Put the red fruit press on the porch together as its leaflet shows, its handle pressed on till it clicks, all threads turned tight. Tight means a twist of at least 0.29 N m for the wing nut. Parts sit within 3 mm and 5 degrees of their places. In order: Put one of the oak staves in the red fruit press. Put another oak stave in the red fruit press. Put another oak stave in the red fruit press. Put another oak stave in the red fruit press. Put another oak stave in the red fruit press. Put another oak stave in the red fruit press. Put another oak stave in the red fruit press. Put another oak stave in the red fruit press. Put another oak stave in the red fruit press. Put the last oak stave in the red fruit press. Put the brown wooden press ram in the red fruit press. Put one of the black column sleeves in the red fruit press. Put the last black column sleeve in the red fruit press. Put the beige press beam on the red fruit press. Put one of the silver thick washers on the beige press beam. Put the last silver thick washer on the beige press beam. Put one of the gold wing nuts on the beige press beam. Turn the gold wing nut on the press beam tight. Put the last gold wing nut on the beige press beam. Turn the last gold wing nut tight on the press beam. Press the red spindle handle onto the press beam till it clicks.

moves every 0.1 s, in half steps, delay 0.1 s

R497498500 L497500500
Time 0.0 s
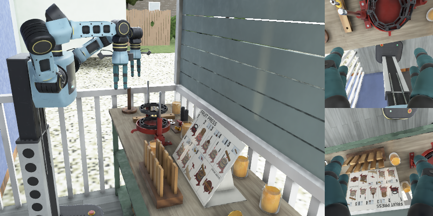C520 R460576528500600500489500599112t519434631i519566631m481566631r481434631e398527484 L465590640500600500512500401112t519566631i519434631m481434631r481566631e411548693

hold
R496496496503500500500
R493492487506502500500
R489488476510504498500e480512481 L497498500
R485484466516504498500e470518474
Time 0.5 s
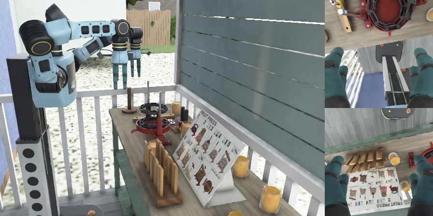C520 R460575527500600503490497599112t519434631i519566631m481566631r481434631e396528482 L465590641500600500511500401112t519566631i519434631m481434631r481566631e411548693

R480482460521504498500e461528466
R473480455527502498500e458538460
R470482456532500498500e455550455
R469486457538496498500e458562452
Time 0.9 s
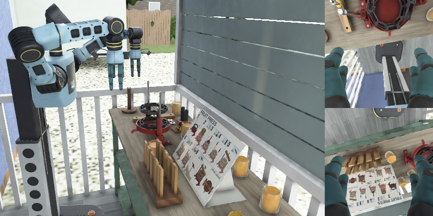C520 R457572520502599516491484598112t519434631i519566631m481566631r481434631e391533477 L465590640500600500511500401112t519566631i519434631m481434631r481566631e411548693

R468490464544490497500e463574452
R467494474548484496500e472584451
R466496487551476496500
R468498502552466494500e503602459
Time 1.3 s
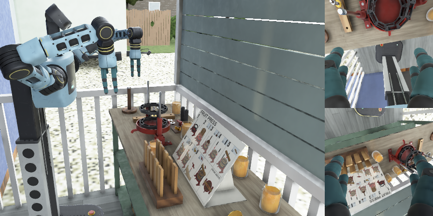C520 R451570515502589546483455587112t519434631i519566631m481566631r481434631e382550466 L465590640500600500511500401112t519566631i519434631m481434631r481566631e411547693

R471498519552456491500e525600468
R477498533548448487500e542598476
R484502540539444485500e559588484
R494510541526444481500e572570494
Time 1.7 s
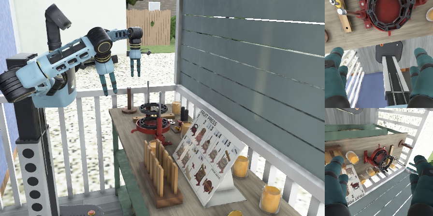C520 R447570518492573568461435565112t519434631i519566631m481566631r481434631e385563462 L465590640500600500511500401112t519566631i519434631m481434631r481566631e411548693

R507520537511446477500
R518530531498452473500e574534509
R528536523486458471500e565516512 Le500498497
R533536517477462470500e557500515
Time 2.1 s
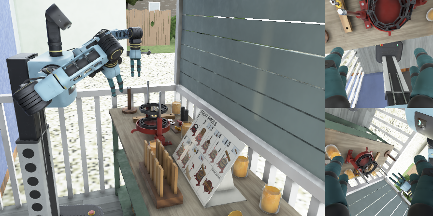C520 R449574524480571568434439544112t519434631i519566631m481566631r481434631e397573462 L465590640500600500511500401112t519566631i519434631m481434631r481566631e411548693

R536534515469464468500e554484518
R537530510465466467500e550470520
R535524503462470470500e540464519
R534516493461472471500e530458518
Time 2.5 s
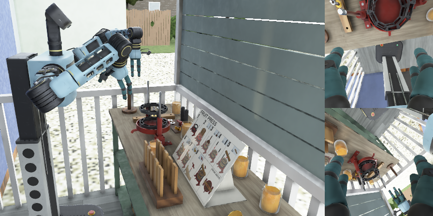C520 R455580526481584551416459536112t519434631i519566631m481566631r481434631e407572465 L465590640500600500511500401112t519566631i519434631m481434631r481566631e411547693

R531510485460476473500e525454518
R528502479460478476500e516454515
R525498474463482478500e510452515
R520492470464486483500e503452514
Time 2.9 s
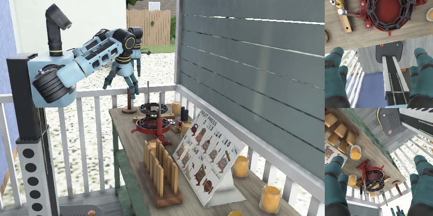C520 R462582522490597524406483528112t519434631i519566631m481566631r481434631e412562468 L465590640500600500511500401112t519566631i519434631m481434631r481566631e411547693

R518490470468490484500e497458511
R513488471471492487500e496464510
R509488473476494488500e496472507
R506490479480496492500e497480506
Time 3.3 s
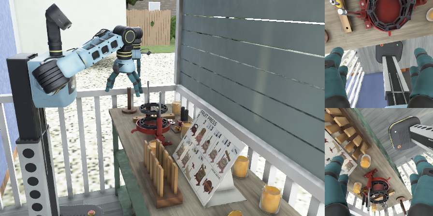C520 R465580516497600506403496525112t519434631i519566631m481566631r481434631e411556470 L465590640500600500511500401112t519566631i519434631m481434631r481566631e411547693

R504492484486498495500e497482506
hold
hold
R497498500
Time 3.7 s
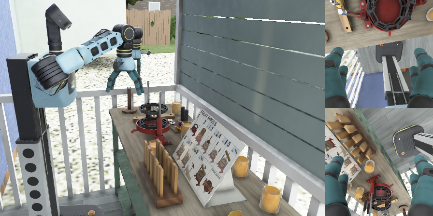C520 R466580514500600500403500524112t519434631i519566631m481566631r481434631e410553470 L465590640500600500511500401112t519566631i519434631m481434631r481566631e411547693

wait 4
R494498503
hold
hold
hold
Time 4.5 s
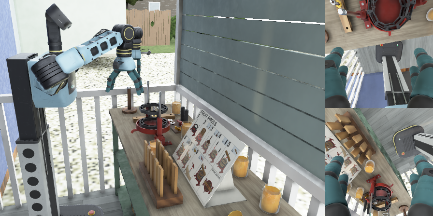C520 R466579514500600500403500524112t519434631i519566631m481566631r481434631e410553470 L465590640500600500511500401112t519566631i519434631m481434631r481566631e411547693

R508516488500496500500t500504500i500495500m500495500r500505500 L489494520
R525534474500492500500t500512500i500488500m500488500r500512500 L479488543
R543562455500486500500t500512500 L464480573
R556580440499480499500t500511500i500489500m500489500r500511500 L455476595
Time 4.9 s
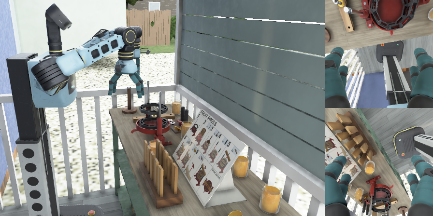C520 R470585510499600500402499520097t519444631i519557632m481557632r481443632e411556470 L462588646500600500511500401112t519566631i519434631m481434631r481566631e407549697

R567596429500472497500t500511500i500489500m500489500r500511500 L445470613
R573602423500468497500t500511500i500489500m500489500r500511500 L441468623
R574606419500464497500t500511500i500489500m500489500r500511500 L441468620
R574608419497462497500t500510500i500489500m500489500r500511500 L445472613
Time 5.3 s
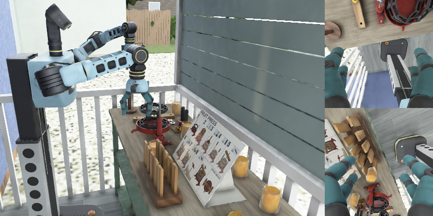C520 R483602497499600501400499502072t519457631i519545632m481545632r481455632e413561469 L453583666501600499511499401112t519566631i519434631m481434631r481566631e393555707

R576608417497460497500t500502500i500497500m500497500r500503500 L454476592501500501500
R577608419498462496500t500508499i500488499m500488499r500512499 L465482569
R574604422498466496500t500502500i500498500m500498500r500502500 L480490539
R569598425498472496500t500509499i500488499m500488499r500512499 L491494519
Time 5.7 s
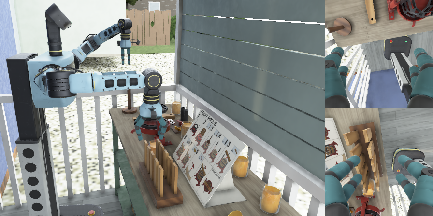C520 R495619485498600501402499482057t519463631i519537631m481537631r481463631e418563471 L447580679501600499511499401112t519566631i519434631m481434631r481566631e386559711

R556580438498480496500t500499500i500501500m500501500r500499500
R541560454498486496500
R523534472
hold
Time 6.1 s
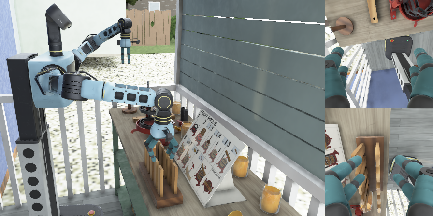C520 R505633474499600501405499470055t519464631i519535631m481535631r481465631e429568478 L447579680500600500511500401112t519566631i519434631m481434631r481566631e385559711

hold
hold
L497500500
hold
hold
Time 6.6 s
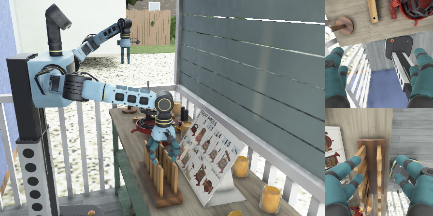C520 R505633474500600500405500469056t519464631i519536631m481536631r481464631e429568478 L446579680500600500511500401112t519566631i519434631m481434631r481566631e385559711

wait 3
R496520502
R494540503
R494556503
R496556502499502499500
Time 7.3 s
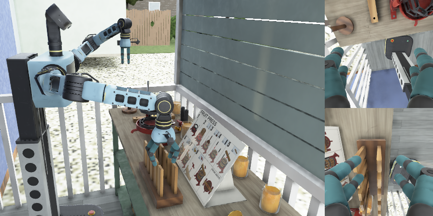C520 R505638474500600500405500469056t519464631i519536631m481536631r481464631e429570478 L446579680500600500511500401112t519566631i519434631m481434631r481566631e385559711

R497552500
R497544500
R497528500500500500500
L496500502
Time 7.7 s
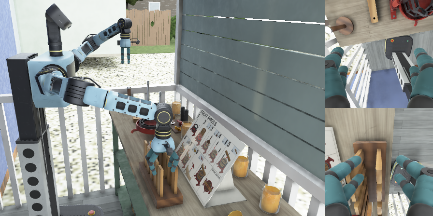C520 R505647474500600500405500470056t519464631i519536631m481536631r481464631e430573479 L446579680500600500511500401112t519566631i519434631m481434631r481566631e385559711

hold
hold
hold
Rm500492500r500508500 L497498500
Rm500495501r500505501
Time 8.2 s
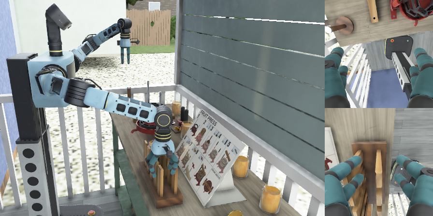C520 R505648474500600500405500470056t519464631i519536631m481536631r481464631e430573479 L446579680500600500511500401112t519566631i519434631m481434631r481566631e385559711

Rm500490499r500510499
Rm500490499r500510499
Rm500490498r500510498
Rm500492499r500508499
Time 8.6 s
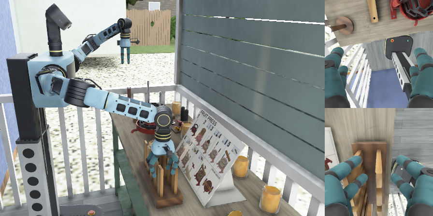C520 R505648474500600500405500470056t519464631i519536631m481526631r481474631e430573479 L446579680500600500511500401112t519566631i519434631m481434631r481566631e385559711

Rm500492499r500508499
Rm500493499r500507499
Rm500493499r500507499
Rm500493499r500507499
